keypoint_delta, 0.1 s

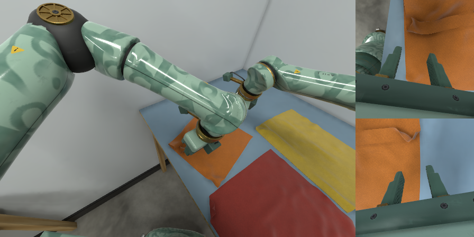R 212 390 380, -14 96 24, 49 -14 86, 40. L 55 387 212, -17 97 16, 83 5 55, 46. Base. Head 6 49. Camera 1288, 0 75 66, 100 0 0

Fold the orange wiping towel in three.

R497501504504501490499499503 L498501504499499506500501488 B500500500 E500500
